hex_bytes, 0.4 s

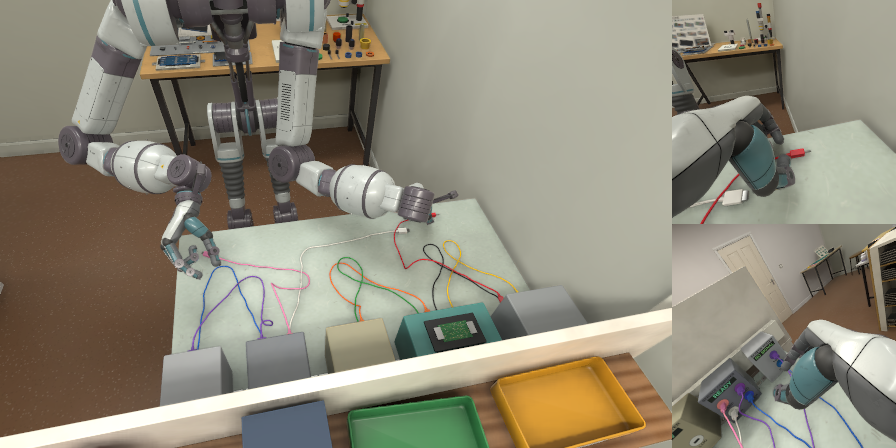R -281 782 524, 64 47 -60, -69 0 -73, 16, tips 21 33 153, 23 83 155, 9 55 93. L 323 916 839, 44 89 12, 26 0 -96, 10, tips 24 -37 134, 26 -80 135, 9 -54 93. Base. Camera 943, 3 76 65, 100 -4 0

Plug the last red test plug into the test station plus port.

800800800800800800DE880080080080080080080080080086B7F189C800800800E94800800800800800800800800800800800800
